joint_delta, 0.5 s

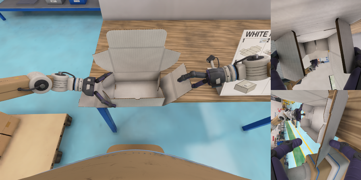R joints 89 65 -114 105 -17 35 -137, 381 -188 131, 7 88 -47, 20 -48 -86, 57, tips 0 -38 137, 0 36 137. L joints 62 45 -97 87 -12 32 -51, 409 98 44, 9 -92 -37, 98 3 17, 126, tips 0 84 138, 0 -84 139. Torso joints 481. Base. Head 0 57. Camera 92 -1 537, 54 0 -84, 0 -100 0

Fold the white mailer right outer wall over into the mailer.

R402395552416655562568499i500499501 L498497498496501501496500t500505496i500495498 T502 B500500500
